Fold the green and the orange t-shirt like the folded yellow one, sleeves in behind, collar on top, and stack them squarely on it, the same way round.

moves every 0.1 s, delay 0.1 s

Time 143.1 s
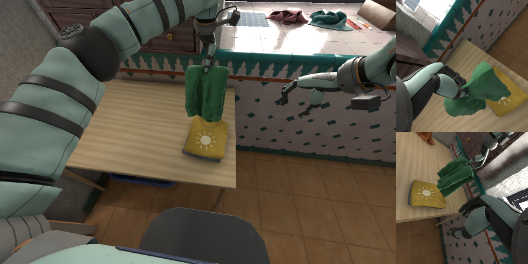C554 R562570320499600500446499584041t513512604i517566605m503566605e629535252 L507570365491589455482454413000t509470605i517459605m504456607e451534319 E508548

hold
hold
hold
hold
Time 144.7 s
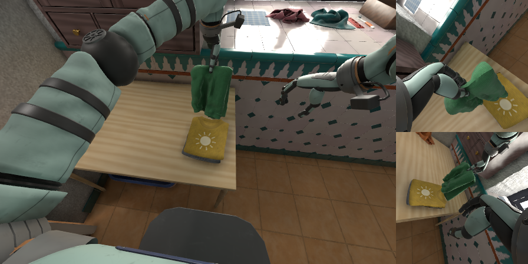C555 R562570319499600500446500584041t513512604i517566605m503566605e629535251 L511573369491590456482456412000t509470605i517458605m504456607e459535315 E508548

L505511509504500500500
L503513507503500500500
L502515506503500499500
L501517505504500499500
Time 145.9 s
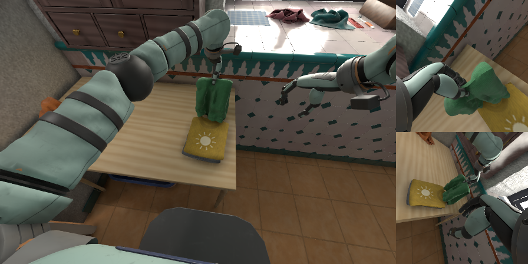C555 R562570319499600500446500584041t513512604i517566605m503566605e629535251 L516591377493594466480466408000t509470605i517458605m504456607e464544315 E508548

hold
hold
hold
L498498497
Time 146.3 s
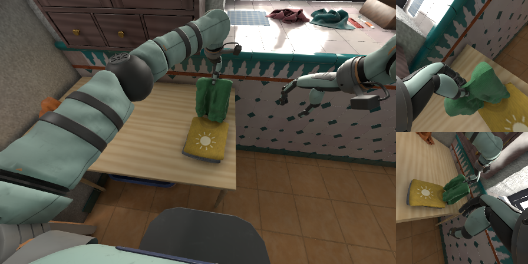C555 R562570319499600500446500584041t513512604i517566605m503566605e629535251 L516591377493594466480466408000t509470605i517458605m504456607e464544315 E508548

hold
hold
hold
hold
L497500494501500500500
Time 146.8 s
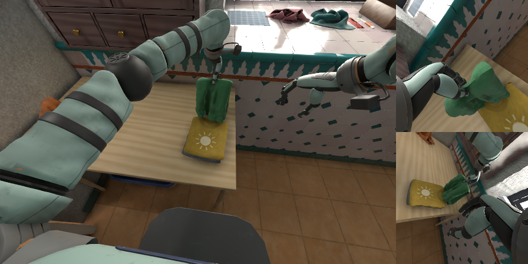C555 R562570319499600500446500584041t513512604i517566605m503566605e629535251 L516591377493594466480466408000t509470605i517458605m504456607e463544315 E508548

L496503488
L495504485501500500500
L495504485502500500500
L495504484502500499500
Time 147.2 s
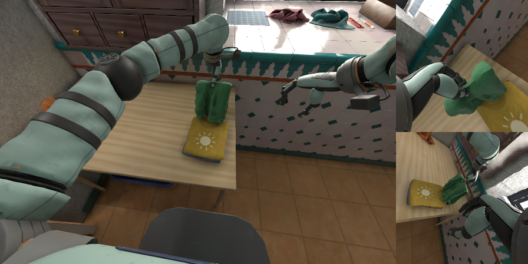C555 R562570319499600500446500584041t513512604i517566605m503566605e629535251 L515592373493594468480467408000t509470605i517458605m504456607e456546317 E508548

L495504482502500499500
L494505480503500499500e479499502
L494504479505499499500
L494503478506500499500
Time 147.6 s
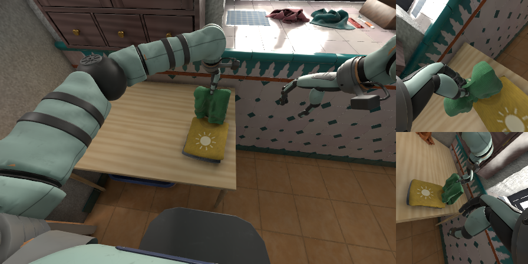C555 R562570319499600500446500584041t513512604i517566605m503566605e629535251 L513595366494596472480472406000t509470605i517458605m504456607e446546318 E508548

L494504478506500498500
L495504478506500498500
L495504479506500499500
L495505480506500499500
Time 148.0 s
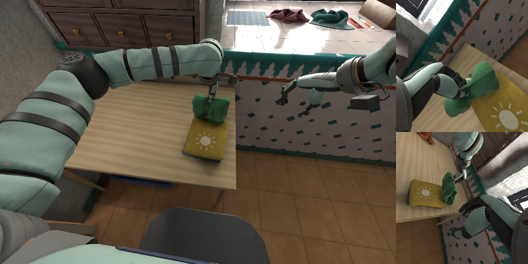C555 R562570320499600500446500584041t513512604i517566605m503566605e629535251 L512597359496598481480481404000t509470605i517458605m504456607e437546318 E508548

L495505481507500498500
L496504483507500498500
L496504484506500499500
L496505485507500499500
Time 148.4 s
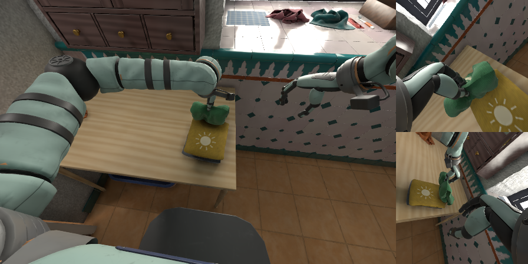C555 R562570320499600500446500584041t513512604i517566605m503566605e629535251 L510600350499600493480493402000t509470605i518458605m504456607e432546317 E508548

L496505486507500499500
L496505487506500499500
L497504488506500499500
L497503489506500498500
